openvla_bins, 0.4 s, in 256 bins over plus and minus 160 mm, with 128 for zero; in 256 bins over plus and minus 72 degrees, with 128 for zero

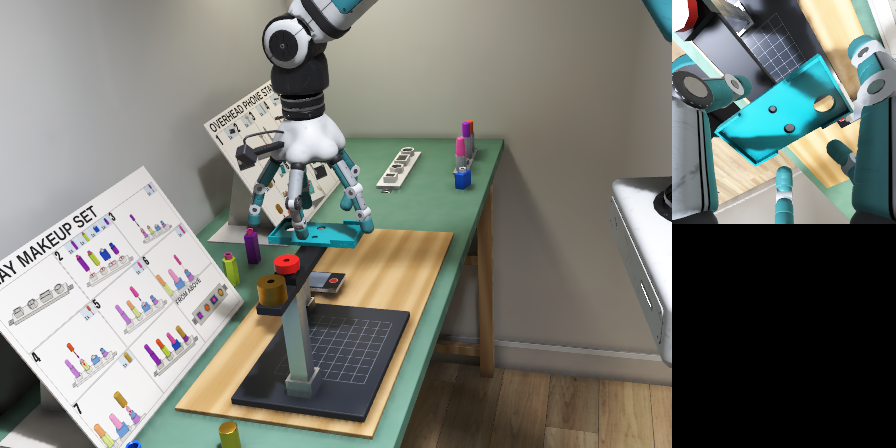R -29 -16 1073, 10 90 42, 31 -43 85, 93, tips 0 -57 147, 86 -28 146, 31 43 147, -31 43 147, -85 -28 147. Base. Camera 670, -10 -90 -42

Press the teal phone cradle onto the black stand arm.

128 128 128 128 128 128 89 128 150 129 146 122 116 120 118 130 136 118 130 111 123 117 128 128 128
